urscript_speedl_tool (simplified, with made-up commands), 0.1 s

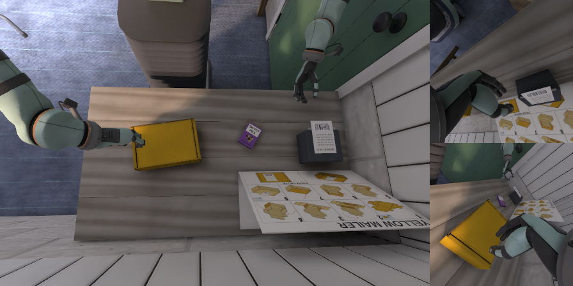R -192 586 119, 1 100 -7, 100 0 8, 22, tips 13 22 105, 18 56 105, 4 57 105. L 366 634 294, 16 2 -99, 42 -91 5, 26, tips 13 -20 104, 18 -59 105, 3 -59 105. Base. Camera 1500, 7 98 20, 100 -7 0

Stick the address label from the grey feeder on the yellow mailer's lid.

right: speedl(in_tool([0.000, 0.000, 0.000, 0.00, 0.00, 0.00]), a=5)
right: rq_move(185)
right: set_thumb([0.000, 0.000, 0.000])
right: set_index([0.000, 0.000, 0.000])
right: set_middle([0.000, 0.000, 0.000])
left: speedl(in_tool([0.131, 0.007, -0.057, 0.13, -0.17, 0.58]), a=5)
left: rq_move(172)
left: set_thumb([0.000, 0.000, 0.000])
left: set_index([0.000, 0.000, 0.000])
left: set_middle([0.000, 0.000, 0.000])
set_base([0.000, 0.000, 0.00])
